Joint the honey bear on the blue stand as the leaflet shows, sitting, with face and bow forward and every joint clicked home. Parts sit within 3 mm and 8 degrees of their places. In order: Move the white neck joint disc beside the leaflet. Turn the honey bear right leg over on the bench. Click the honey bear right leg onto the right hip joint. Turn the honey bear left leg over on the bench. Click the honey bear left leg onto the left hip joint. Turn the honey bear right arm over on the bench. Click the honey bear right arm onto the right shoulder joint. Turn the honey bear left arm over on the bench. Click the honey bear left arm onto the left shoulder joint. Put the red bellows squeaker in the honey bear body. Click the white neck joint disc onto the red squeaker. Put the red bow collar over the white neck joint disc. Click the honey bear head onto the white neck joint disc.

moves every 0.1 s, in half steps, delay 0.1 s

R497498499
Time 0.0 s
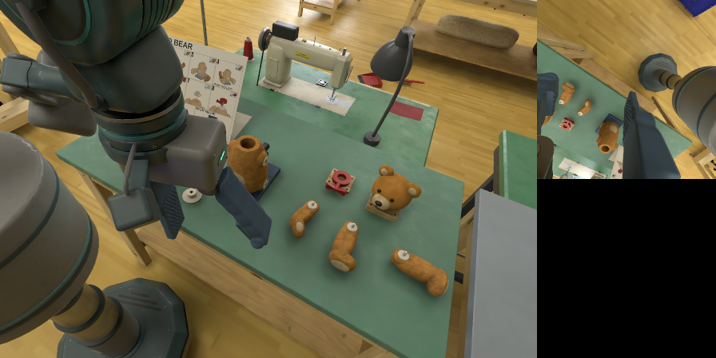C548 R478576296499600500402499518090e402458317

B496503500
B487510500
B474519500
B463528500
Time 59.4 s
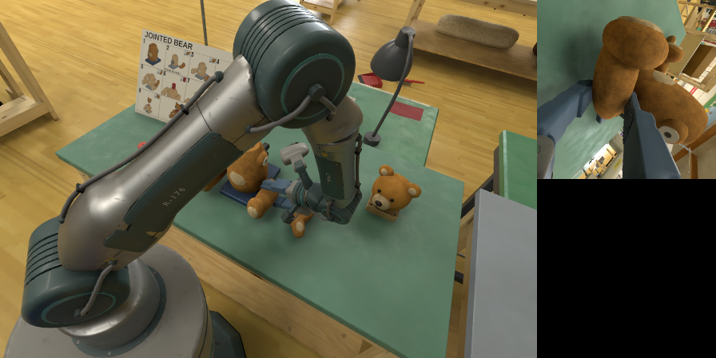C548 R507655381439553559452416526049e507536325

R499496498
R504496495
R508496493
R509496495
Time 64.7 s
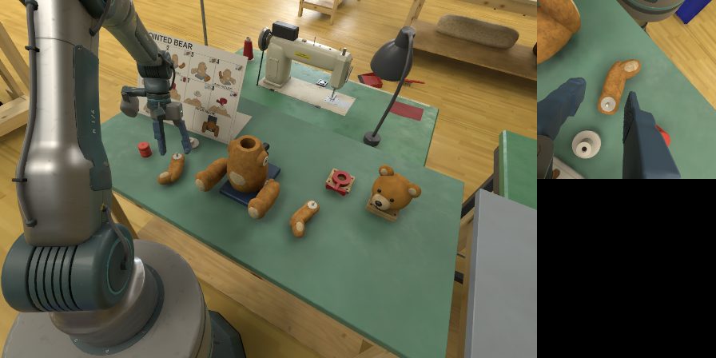C548 R429657409500593463400500499061e433530365

R500498500
hold
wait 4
R503498498
hold
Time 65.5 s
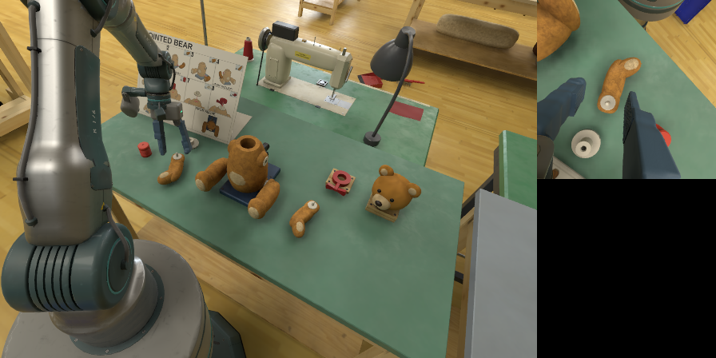C548 R429657410500593463400500499061e433530366

hold
R501498497
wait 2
R500508493500498500500
R502520487
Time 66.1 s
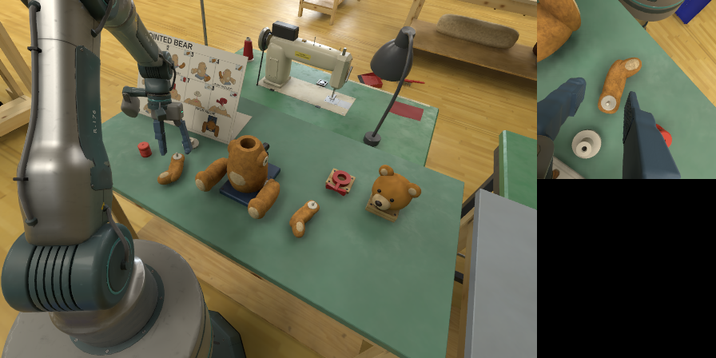C548 R429657410500593463400500499061e433530366

R502538480499498498500
R503548477502498499496
R505548476
R508538482500500500496
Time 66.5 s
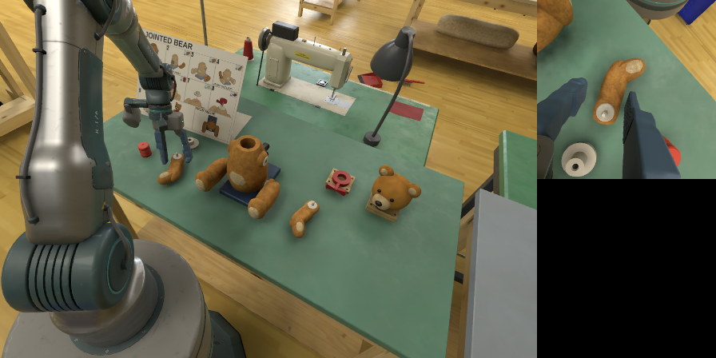C548 R429666406501593462400500498057e432533368

R507522489500500500500
R505512493
R501502495
hold
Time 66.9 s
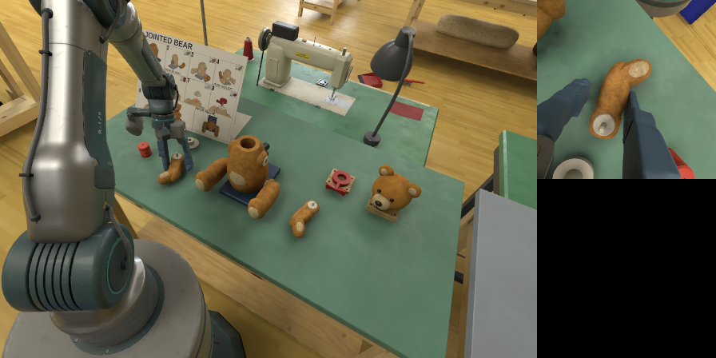C548 R431670404501593462400500498055e433535370

hold
R500498500500500500480
hold
hold
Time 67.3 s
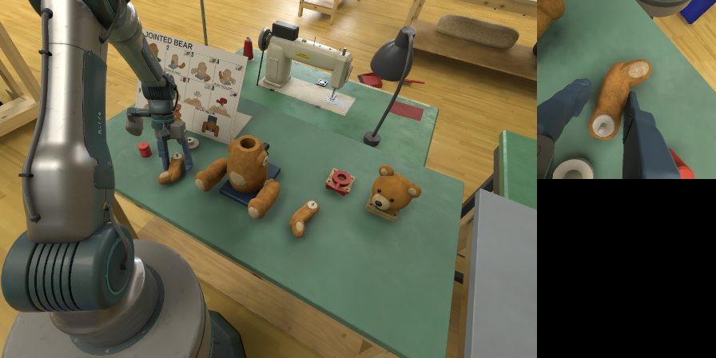C548 R430670404501593462400500498047e433535370

hold
hold
R501498497500500500494
hold
